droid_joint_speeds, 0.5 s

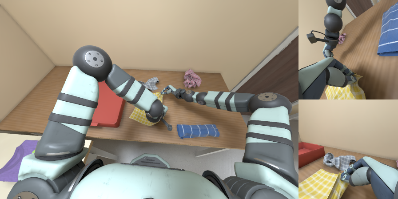R joints 97 35 45 93 -12 6 -24, 581 -49 80, -1 75 -66, 99 8 8, 0, tips 13 34 105, 18 39 104, 6 41 107, -8 36 47. L joints 119 -3 56 121 48 29 3, 399 -52 80, 0 0 -100, -90 44 0, 0, tips 14 -31 105, 17 -42 105, 6 -39 106, -9 -36 47. Torso joints 716. Base. Head 5 55. Camera 127 5 638, 57 5 -82, 9 -100 0

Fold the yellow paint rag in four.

[-0.29, 0.14, -0.02, -0.25, -0.36, -0.30, -0.03, 1.00, 0.000, 0.000, 0.000, 0.000, 0.000, 0.000, 0.000, 0.000, 0.000, 0.000, 0.000, 0.000, -0.22, -0.26, -0.01, -0.33, 0.02, 0.01, -0.03, 1.00, 0.000, 0.000, 0.000, 0.000, 0.002, -0.001, 0.000, 0.000, 0.000, 0.000, 0.000, 0.000, 0.000, 0.000, 0.000, 0.000, 0.00, 0.00]
